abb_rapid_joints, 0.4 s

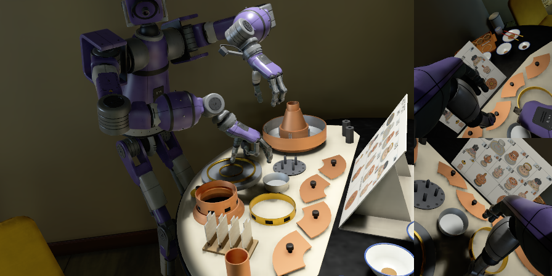R joints 90 33 -88 102 47 -55 43, 513 -11 146, -1 0 -100, 82 57 -1, 96, tips 15 -12 123, 24 105 124, 6 106 125, -10 40 66. L joints 122 29 -95 100 64 -77 75, 559 43 337, 0 0 -100, -100 0 0, 42, tips 15 -17 124, 24 -72 126, 6 -76 125, -10 -40 66. Torso joints 472. Base. Camera 1248 -812 712, -70 60 -40, 69 71 -14
T_ROB_R: MoveAbsJ [89.9,33.2,-88.3,101.5,46.6,-54.9,43.2], vmax, fine, tool0;
T_ROB_R: g_MoveTo 96.0;
T_ROB_R: Set_thumb [15.0,-12.3,123.0];
T_ROB_R: Set_index [23.7,105.4,124.3];
T_ROB_R: Set_middle [6.1,106.3,125.3];
T_ROB_R: Set_ring [-10.1,40.4,66.1];
T_ROB_L: MoveAbsJ [122.1,29.3,-95.0,100.2,64.3,-77.4,74.9], vmax, fine, tool0;
T_ROB_L: g_MoveTo 41.6;
T_ROB_L: Set_thumb [15.2,-17.4,124.4];
T_ROB_L: Set_index [23.9,-72.3,125.6];
T_ROB_L: Set_middle [5.8,-75.8,125.4];
T_ROB_L: Set_ring [-9.7,-40.5,66.1];
Set_torso [472.1];
Set_base [0.0,0.0,0.0];

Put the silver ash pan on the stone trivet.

T_ROB_R: MoveAbsJ [84.8,19.4,-89.9,85.0,40.8,-50.3,44.2], vmax, fine, tool0;
T_ROB_R: Set_thumb [14.9,-12.0,123.1];
T_ROB_R: Set_index [23.1,105.6,124.3];
T_ROB_R: Set_middle [5.9,106.3,125.3];
T_ROB_R: Set_ring [-10.2,40.2,66.6];
T_ROB_L: MoveAbsJ [122.1,29.3,-95.0,100.3,64.2,-77.4,74.9], vmax, fine, tool0;
T_ROB_L: g_MoveTo 17.2;
T_ROB_L: Set_thumb [15.2,-30.4,124.4];
T_ROB_L: Set_index [24.0,-61.5,125.7];
T_ROB_L: Set_middle [5.8,-63.3,125.5];
T_ROB_L: Set_ring [-9.7,-40.5,66.0];
Set_base [-0.2,-0.2,0.0];
